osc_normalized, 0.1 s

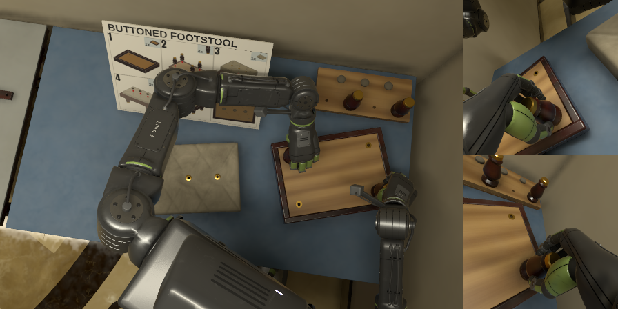R 447 -229 84, 0 0 -100, 100 -7 0, 36, tips 15 23 124, 21 73 125, 4 74 125, -12 68 122, -28 70 109. L 397 26 82, 0 0 -100, 74 67 0, 37, tips 15 -22 124, 21 -74 125, 4 -74 125, -12 -69 122, -28 -71 110. Base. Camera 129 47 1236, 15 10 -98, 55 -83 0

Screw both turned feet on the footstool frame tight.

[0.002, -0.002, 0.001, -0.002, -0.010, -0.325, 0.56, 0.000, 0.000, 0.000, 0.000, 0.000, 0.000, 0.000, 0.000, 0.000, 0.000, 0.000, 0.000, 0.000, 0.000, 0.000, 0.001, 0.003, 0.000, -0.003, 0.002, -0.331, 0.53, 0.000, 0.000, 0.000, 0.000, 0.000, 0.000, 0.000, 0.000, 0.000, 0.000, 0.000, 0.000, 0.000, 0.000, 0.000, 0.000, 0.000, 0.000]
